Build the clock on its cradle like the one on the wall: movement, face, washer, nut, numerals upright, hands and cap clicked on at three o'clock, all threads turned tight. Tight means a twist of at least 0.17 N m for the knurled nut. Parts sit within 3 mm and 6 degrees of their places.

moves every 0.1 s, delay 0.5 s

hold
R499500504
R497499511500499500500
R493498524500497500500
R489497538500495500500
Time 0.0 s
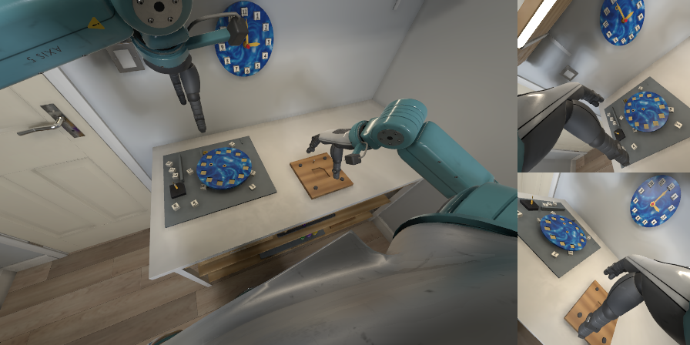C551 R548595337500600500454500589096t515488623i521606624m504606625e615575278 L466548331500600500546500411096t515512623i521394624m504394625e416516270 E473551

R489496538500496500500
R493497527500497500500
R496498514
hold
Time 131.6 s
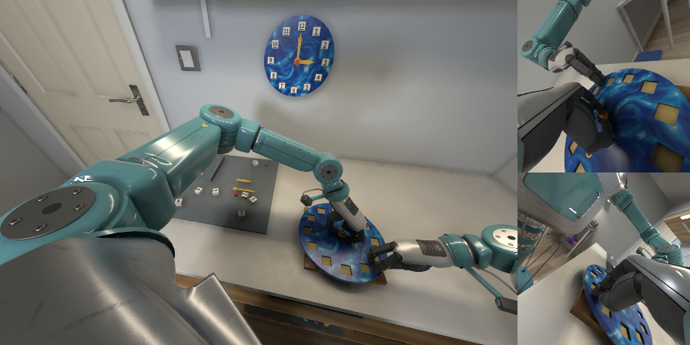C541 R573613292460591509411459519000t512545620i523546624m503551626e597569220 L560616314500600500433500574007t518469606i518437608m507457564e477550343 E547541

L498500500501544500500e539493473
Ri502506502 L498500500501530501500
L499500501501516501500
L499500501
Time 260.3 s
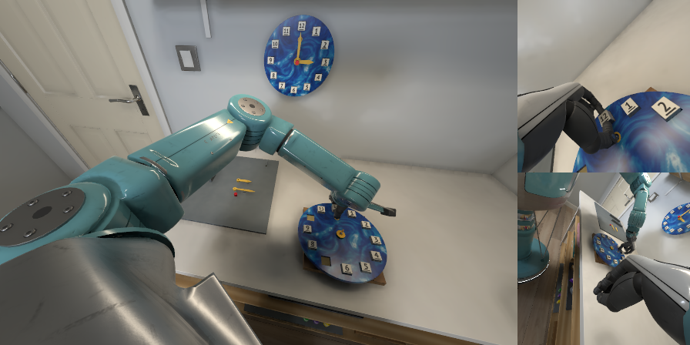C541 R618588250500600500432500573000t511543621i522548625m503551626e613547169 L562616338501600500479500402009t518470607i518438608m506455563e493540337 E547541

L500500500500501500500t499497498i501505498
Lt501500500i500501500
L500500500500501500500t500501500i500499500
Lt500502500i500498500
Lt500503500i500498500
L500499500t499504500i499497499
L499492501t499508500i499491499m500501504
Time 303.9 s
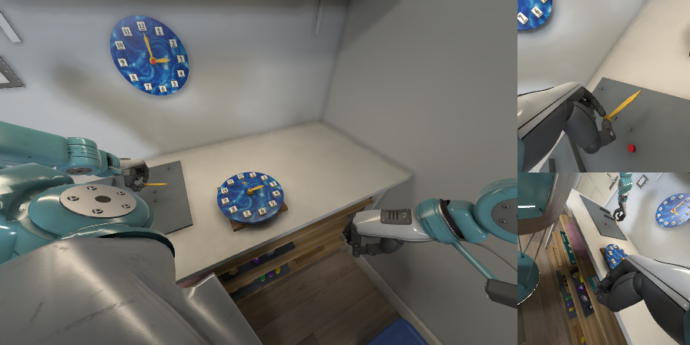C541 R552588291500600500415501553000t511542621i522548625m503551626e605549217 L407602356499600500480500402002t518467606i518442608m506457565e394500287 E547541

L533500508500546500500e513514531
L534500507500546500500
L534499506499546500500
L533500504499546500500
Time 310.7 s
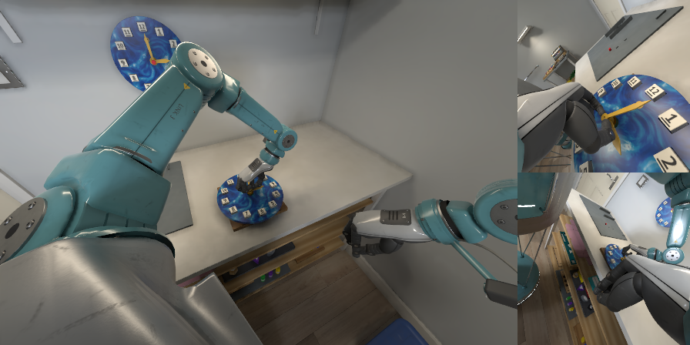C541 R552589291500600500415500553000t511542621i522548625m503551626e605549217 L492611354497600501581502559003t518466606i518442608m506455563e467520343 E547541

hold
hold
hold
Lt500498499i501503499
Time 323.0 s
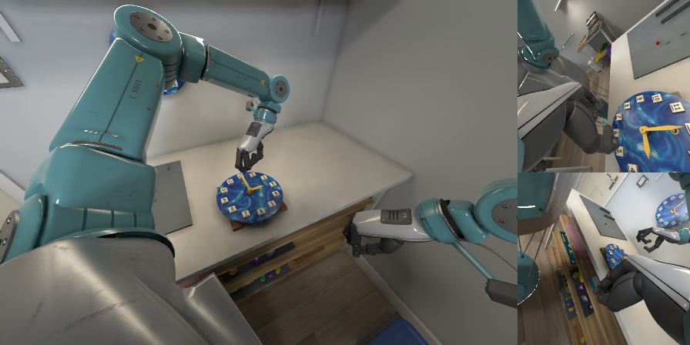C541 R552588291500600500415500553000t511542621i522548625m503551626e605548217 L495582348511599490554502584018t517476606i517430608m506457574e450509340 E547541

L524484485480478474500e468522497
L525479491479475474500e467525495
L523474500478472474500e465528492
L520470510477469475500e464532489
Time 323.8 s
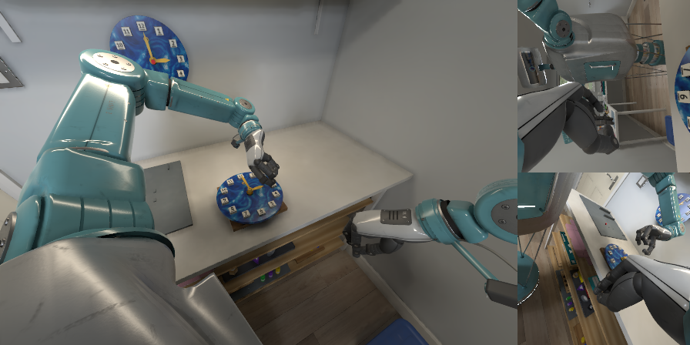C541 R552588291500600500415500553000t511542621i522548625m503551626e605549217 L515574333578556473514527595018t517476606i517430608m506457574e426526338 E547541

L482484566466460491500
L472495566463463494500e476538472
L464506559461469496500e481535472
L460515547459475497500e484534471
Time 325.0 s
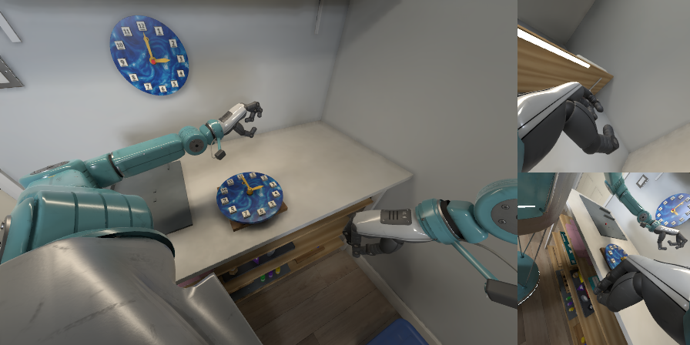C541 R552588291500600500415500553000t511542621i522548625m503551626e605549217 L495566386576554537469580448018t517476606i517430608m506457574e398568308 E547541

L469504460487515500500
L462506464495514505500
L453510471502512511500
L444514479508510518500
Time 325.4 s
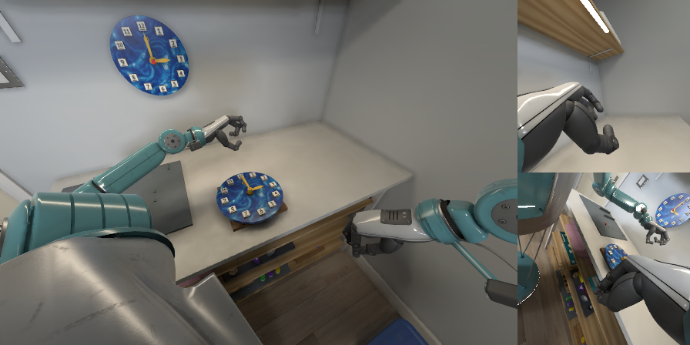C541 R552588291500600500415500553000t511542621i522548625m503551626e605549217 L485573374583556505470553421018t517476606i517430608m506457574e397580295 E547541

L436516486513509524500
L432515491515508527500
L432511494515507528500
L435506496513507528500
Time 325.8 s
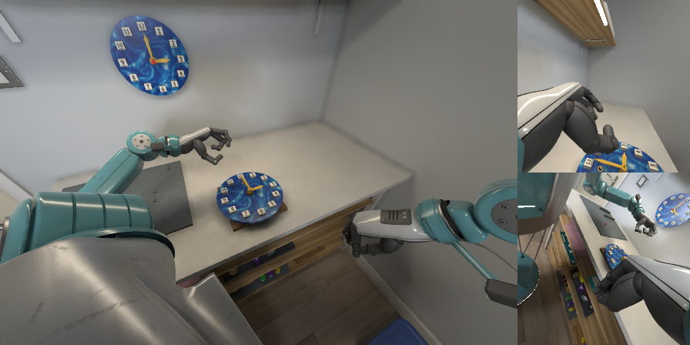C541 R552588291500600500415500553000t511542621i522548625m503551626e605549217 L471575356580557480453540421018t517476606i517430608m506457574e396583284 E547541

L439502495511508526500
L445498494509508523500
L452495494506507520500
L460494494505506517500
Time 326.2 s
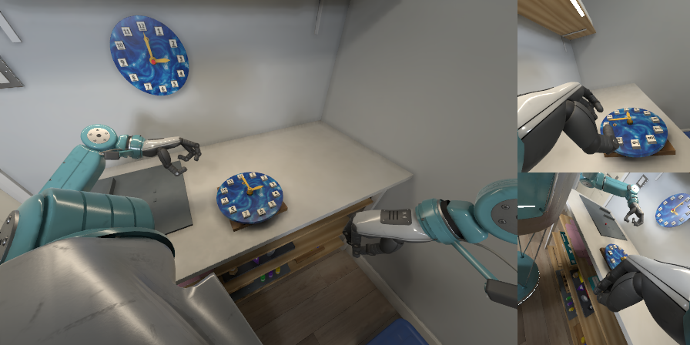C541 R552588291500600500415500553000t511542621i522548625m503551626e605549217 L439583350550586487429532437018t517476606i517430608m506457574e391577278 E547541

L467493495504505514500
L474493495502504511500
L481495496501504509500
L488497497501503506500
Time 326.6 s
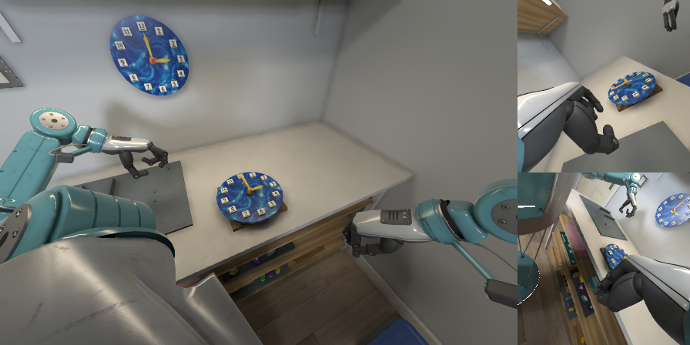C541 R552588291500600500415500553000t511542621i522548625m503551626e605549217 L414583347519598496415514449018t517476606i517430608m506457574e387569276 E547541

hold
hold
L500500500
hold
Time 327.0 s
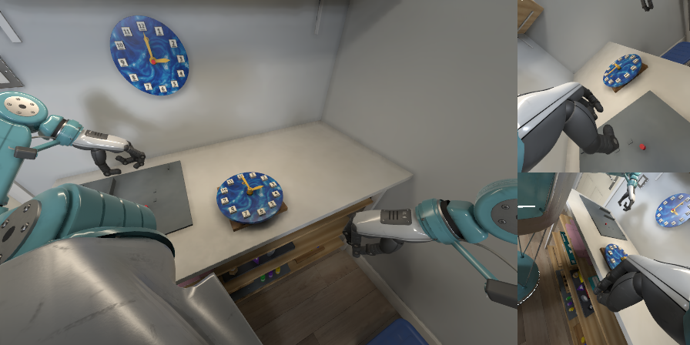C541 R552588291500600500415500553000t511542621i522548625m503551626e605549217 L402580345502600500411502455018t517476606i517430608m506457574e385564275 E547541

hold
L500505500
L500513500
L500531500
L500548500
L500561500
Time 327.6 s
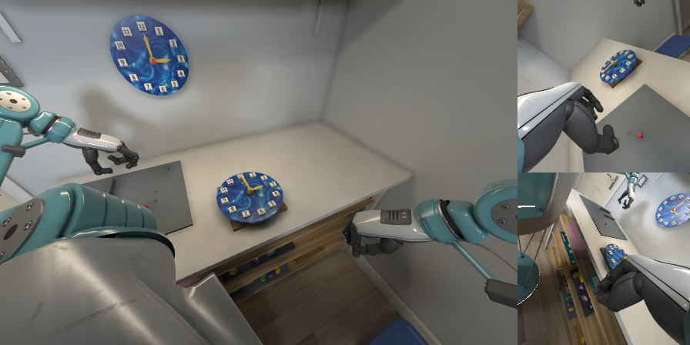C541 R552588291500600500415500553000t511542621i522548625m503551626e605549217 L400580345500600500410500456018t517476606i517430608m506457574e385563275 E547541

L500564500
L500547500
L500525500
L500510500
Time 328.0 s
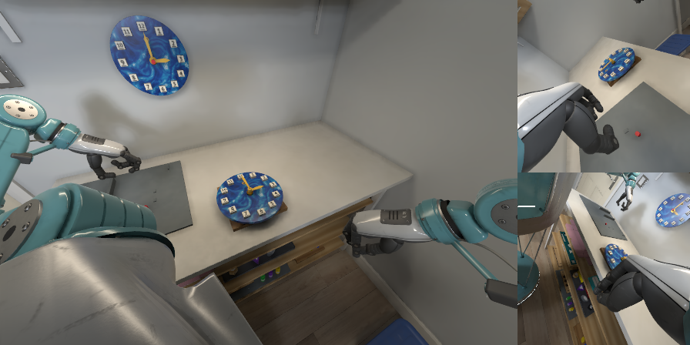C541 R552588291500600500415500553000t511542621i522548625m503551626e605549217 L400589345500600500410500456018t517476606i517430608m506457574e387569272 E547541

hold
hold
hold
hold
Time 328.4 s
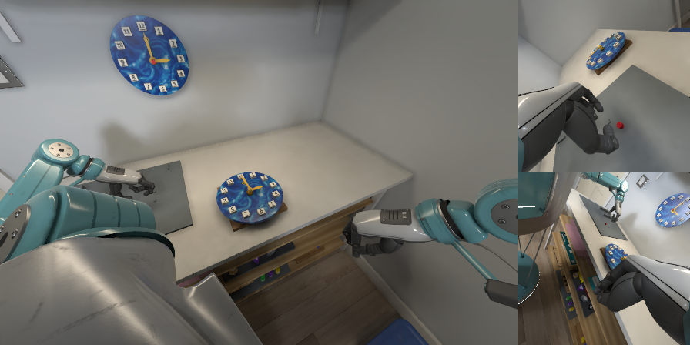C541 R552588291500600500415500553000t511542621i522548625m503551626e605549217 L400612345500600500410500456018t517476606i517430608m506457574e391577269 E547541

L500505499t500495500i500505500
L501511499499500500500
L501514500i500505500
L501514500i501505500
L500512500i501505500
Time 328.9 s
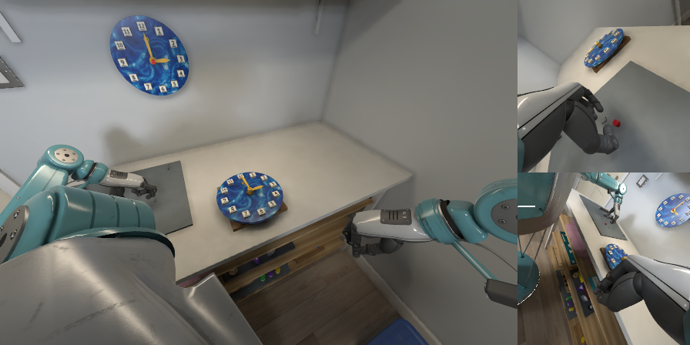C541 R552588291500600500415500553000t511542621i522548625m503551626e605549217 L400613345500600500410500456018t517476606i517430608m506457574e391577269 E547541

L500509500t501498500i501505500
L500505500t500497500i500505500
Lt500496500i500505500
Lt500496500i500505500
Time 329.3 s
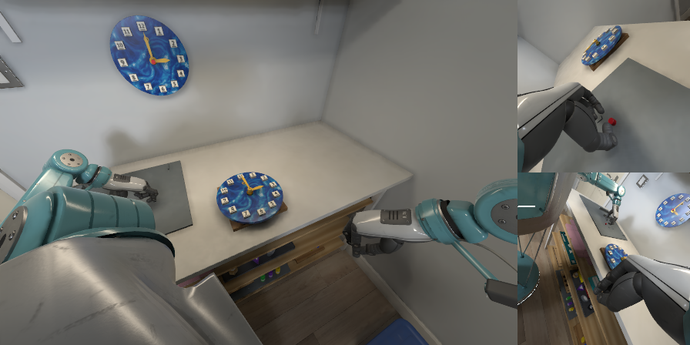C541 R552588291500600500415500553000t511542621i522548625m503551626e605549217 L400618344500600499410500456010t517472606i517435608m506457574e392579269 E547541

Lt500496500i500505500
Lt500497500i500505500
Lt500501499i500501499
Lt501498498i501503497m500500499
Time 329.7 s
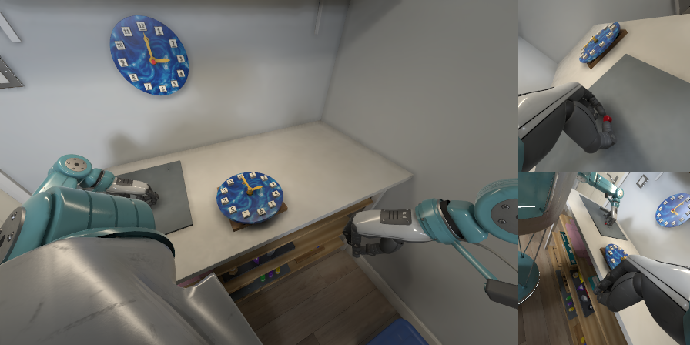C541 R552588291500600500415500553000t511542621i522548625m503551626e605549217 L400621344500600499410500456005t517469606i518441608m506457574e392580269 E547541

L500499500t501496497i501504496m500500497
L500493500i501504498
L502485500t500496498i501505498m500500497
L512470502m500500497
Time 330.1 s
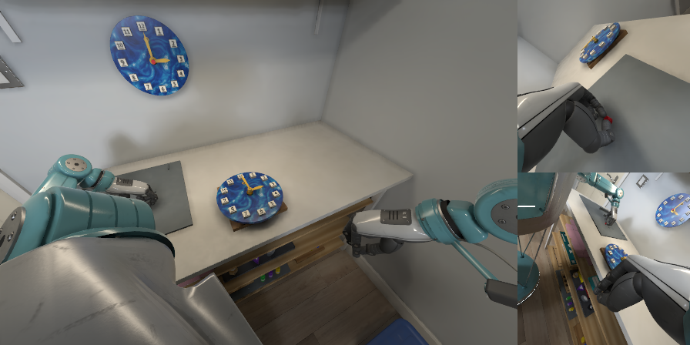C541 R552588291500600500415500553000t511542621i522548625m503551626e605549217 L400621344500600499410500456001t517467607i518444609m506457574e392580269 E547541

L526459504500502500500m500500497
L545464506500505500500m500500497
L560476508500506500500
L568488509500506500500m500500497
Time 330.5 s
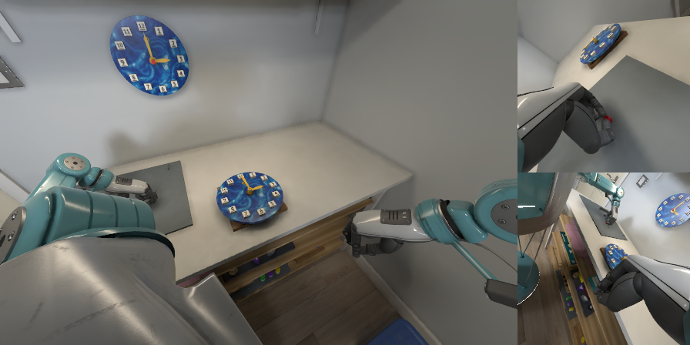C541 R552588291500600500415500553000t511542621i522548625m503551626e605549217 L401618344500600499410500456001t518466606i519444608m507457571e392579269 E547541

L570496509500506499500
L571499509500506499500
L572500509500507499500m500499498e505495539
L572500509500507499500
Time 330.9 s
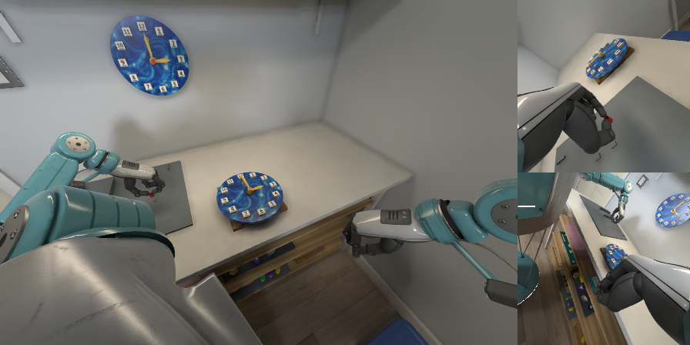C541 R552588291500600500415501553000t511542621i522548625m503551626e605549217 L419603347499600500408499461001t518466606i519444609m507457568e390576274 E547541

L572500509500507499500
L572499510501506499500i501506497m500499498
L569499510501506499500
L558499508500505499500
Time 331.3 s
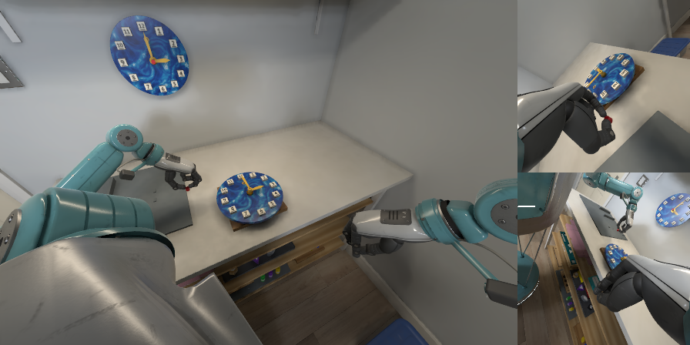C541 R552588291500600500415501553000t511542621i522548625m503551626e605549217 L453602351499600499404499471001t518466606i519444609m507456565e392575288 E547541

L544500507500504499500
L525503504
L509506503e503489507
hold
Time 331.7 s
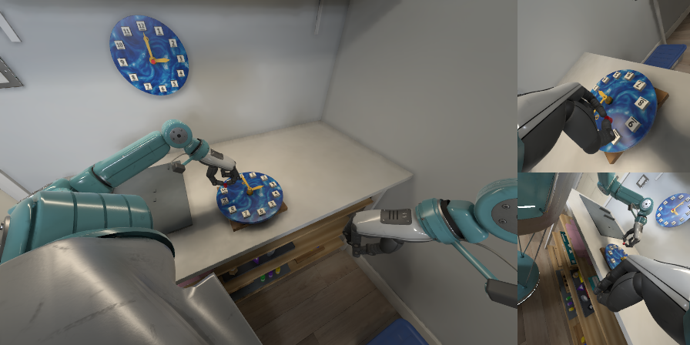C541 R552588291500600500415501553000t511542621i522548625m503551626e605548217 L479602354499600499402499479002t518466606i519444609m507455563e399567311 E547541

L500502501
hold
hold
hold
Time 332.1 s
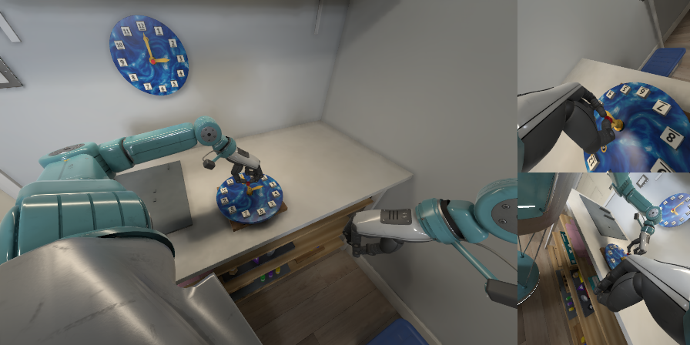C541 R552588291500600500415500553000t511542621i522548625m503551626e605549217 L492603356499600499401499483002t518466607i519444609m507455562e404557322 E547541

L501501501500500498500
L501504502500500497500
L501505502499500497500
L501506501499500497500
L500506500
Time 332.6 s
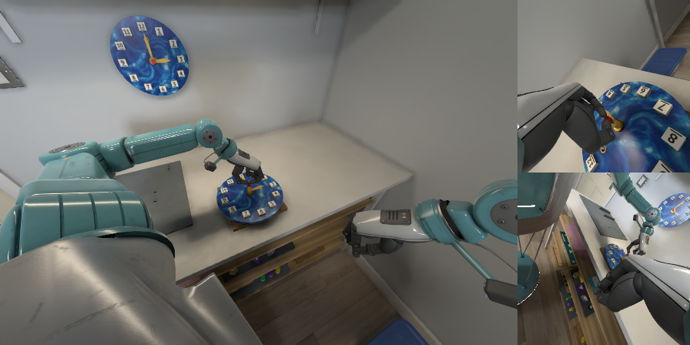C541 R552589291500600500415500553000t511542621i522548625m503551626e605549217 L492603356500600499402500483002t518466607i519444609m507455562e404557322 E547541

L500505500
L500504500
hold
L500503500
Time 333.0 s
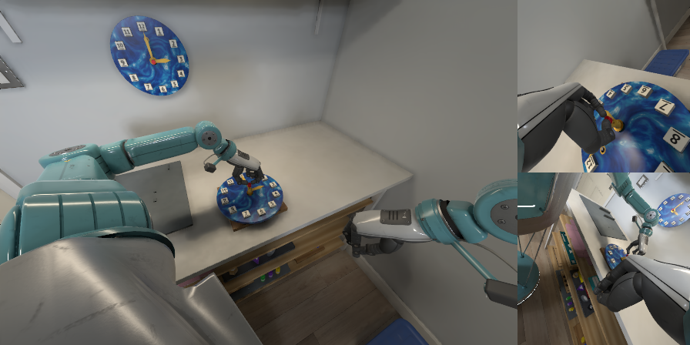C541 R552589291500600500415500553000t511542621i522548625m503551626e605549217 L492605356504600498402504483002t518466607i519444609m507455562e404559321 E547541

hold
hold
hold
hold
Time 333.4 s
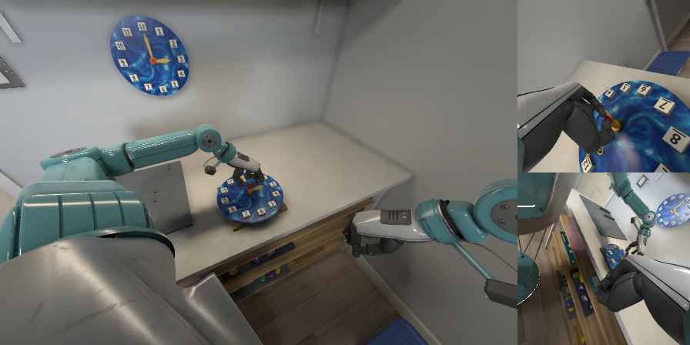C541 R552589291500600500415500553000t511542621i522548625m503551626e605549217 L492607356505600498402504483002t518466606i519444609m507455562e404559321 E547541

L500501500500500499500
L500502500500500498500
L499505500
L499509500
L500513500
L499516500
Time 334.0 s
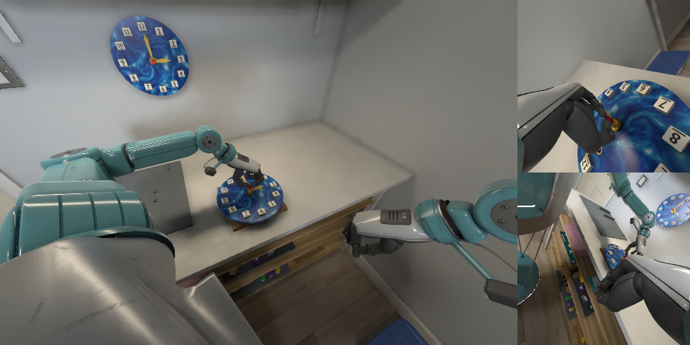C541 R552589291500600500415500553000t511542621i522548625m503551626e605549217 L492607356505600498402504483002t518466607i519444609m507455562e403560321 E547541

L499517500
L499516499
L499516499
hold
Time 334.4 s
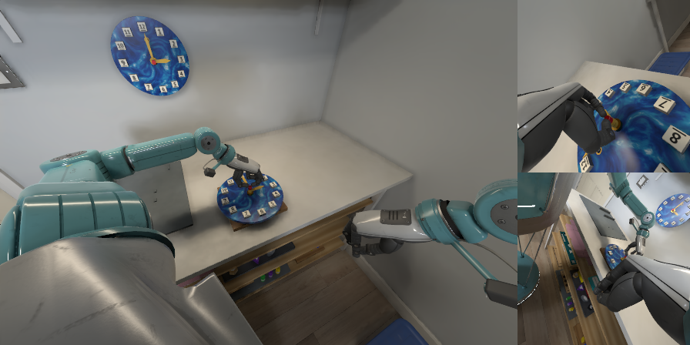C541 R552589291500600500415500553000t511542621i522548625m503551626e605549218 L493608357507600499402507483002t518466606i519444608m507455562e403561321 E547541

L499510499
L499505499
L499502499
L499499499
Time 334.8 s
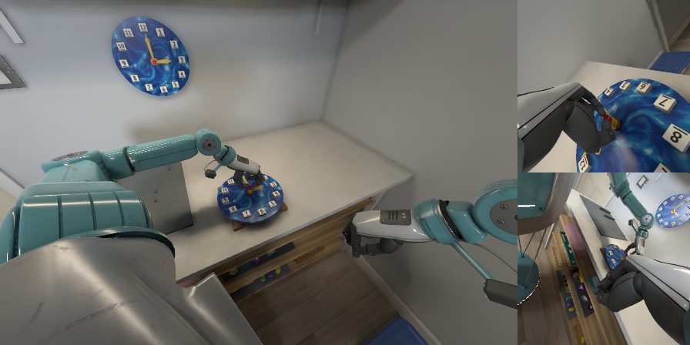C541 R552589291500600500415500553000t511542621i522548625m503551626e606549218 L493609358508600499402507483002t518466605i519444606m507455562e404561321 E547541

hold
hold
hold
hold
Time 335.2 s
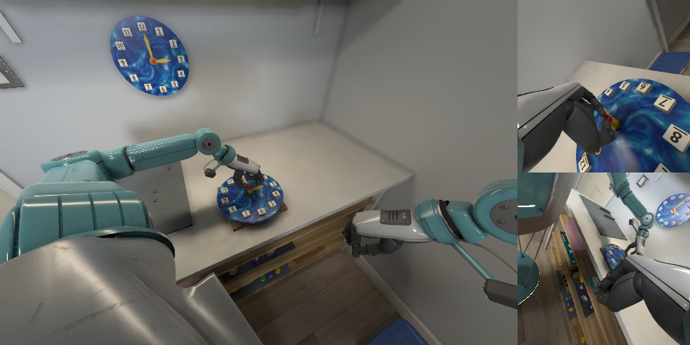C541 R552589291500600500415500553000t511542621i522548625m503551626e605549217 L492608357507600498402506483002t518467607i519444607m507455562e403561320 E547541

hold
L499500499
L499499499
hold
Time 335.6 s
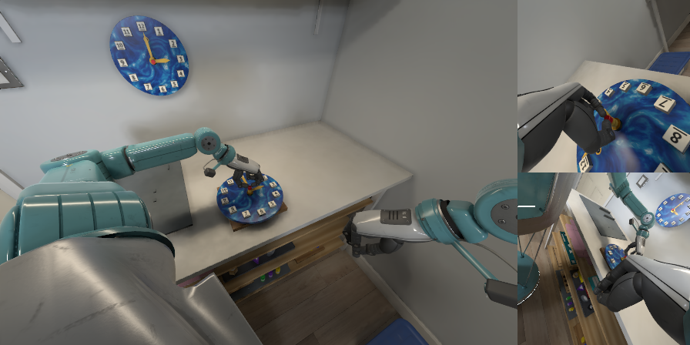C541 R552588291500600500415500553000t511542621i522548625m503551626e605549217 L492608357507600498402506483002t518467607i519444608m507455562e403561320 E547541

L500499500
hold
hold
hold
hold
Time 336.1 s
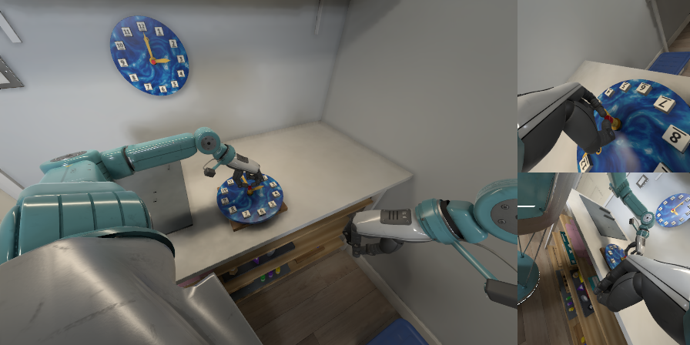C541 R552589291500600500415500553000t511542621i522548625m503551626e605549217 L492608357506600498402506483002t518466607i519444608m507455562e403561320 E547541

hold
L500500500500501500500t500498499i500503499
Lt500499500i500501500
L500500500500501500500t500501500i500499500
Lt500502500i500498500
L500499500t500503500i500497500
L499496500t500504500i500495500m500500501
L498488502t500508499i499489499m500501505
L494480506t499512500i498485499m500502507
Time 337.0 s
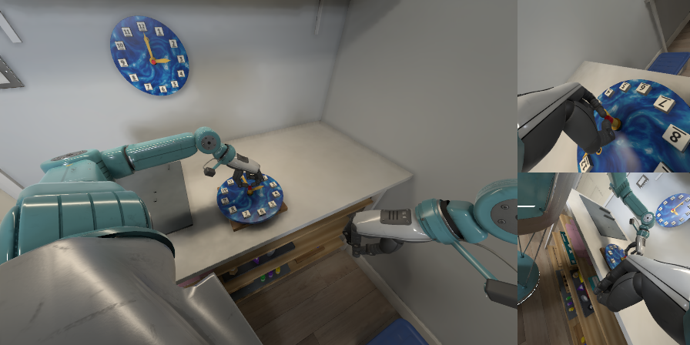C541 R552589291500600500415500553000t511542621i522548625m503551626e605549217 L492608357506600498401506484002t518467607i519444609m507455562e403561320 E547541

L485474516t498513501i498484499m500501508
L476472526t498509501i498489500m500500506
L471471531500499500500t498504500m500500505
L471472530t499501499
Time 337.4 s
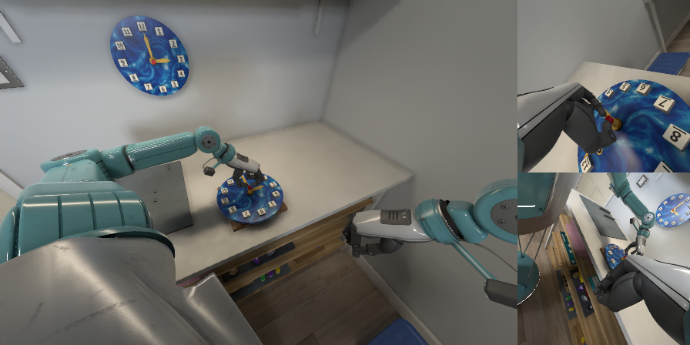C541 R552589291500600500415500553000t511542621i522548625m503551626e605549217 L492607357506600498401506484007t518470607i519440608m507455563e403561320 E547541

L479480522t501500500
L489489512t501500500
L496496505
hold
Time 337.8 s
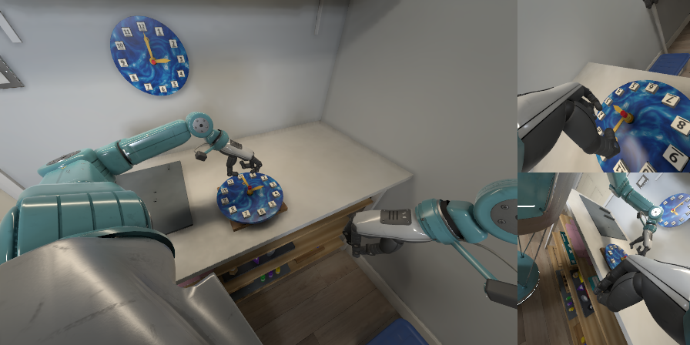C541 R552589291500600500415500553000t511542621i522548625m503551626e605549217 L485595365507600498401506484028t516483607i516423608m507456572e403561320 E547541

hold
hold
hold
hold
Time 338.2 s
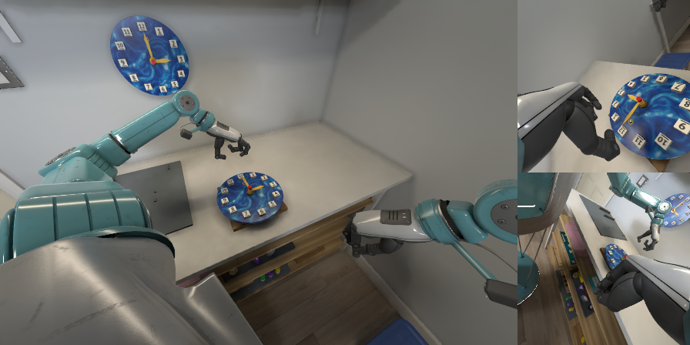C541 R552589291500600500415500553000t511542621i522548625m503551626e605549217 L477588373507600498402506483029t516484607i516423608m507457574e404559321 E547541

hold
Rt499496501i500504501m500503500
Rt499487501i501512501m500512500
Rt499482501i500519501m499513499
Rt501484501i500517500m501515500
Rt502491501i499512500
hold
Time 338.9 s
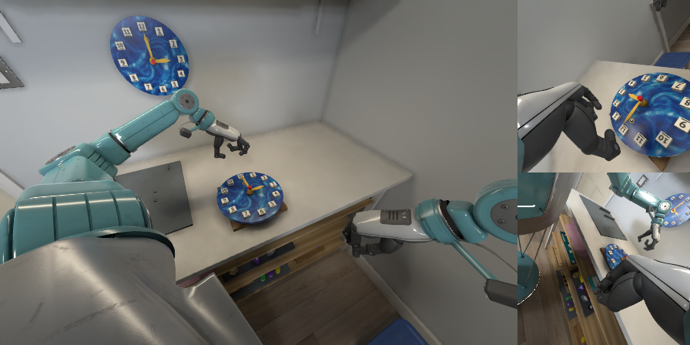C541 R552589291500600500415500553000t511542621i522549625m503551626e605549217 L477588373506600498402506483029t516484607i516423608m507457574e404559321 E547541

Rt502499501m500502500
hold
Rt502500501
hold
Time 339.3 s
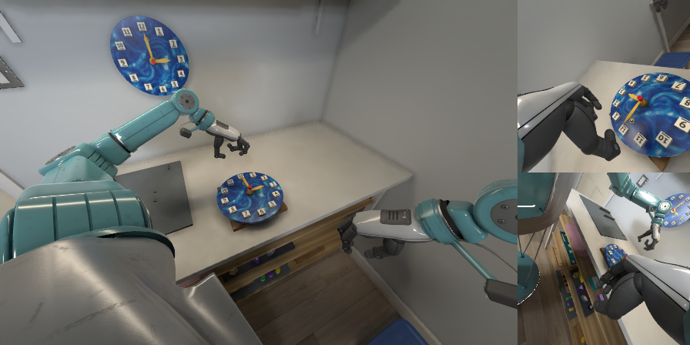C541 R552589291500600500415500553027t511525623i522567626m504567625e605549217 L477588373506600498402506483029t516484607i516423608m507457574e404559321 E547541

hold
hold
hold
Rt501501500
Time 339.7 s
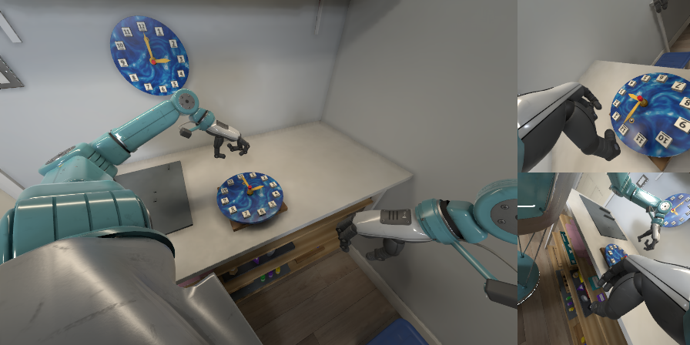C541 R552589291500600500415500553030t513524624i521569626m504569625e605549217 L477588373506600498402506483029t516484607i516423608m507457574e404559321 E547541

hold
hold
hold
hold
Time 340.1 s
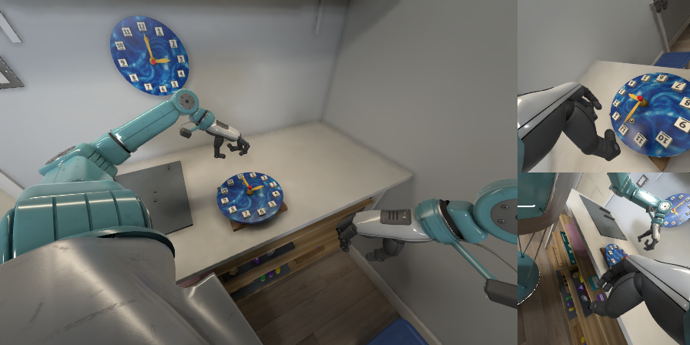C541 R552589291500600500415500553030t514524624i521569626m504569625e605549217 L477588373506600498402506483029t516484607i516423608m507457574e404559321 E547541

done
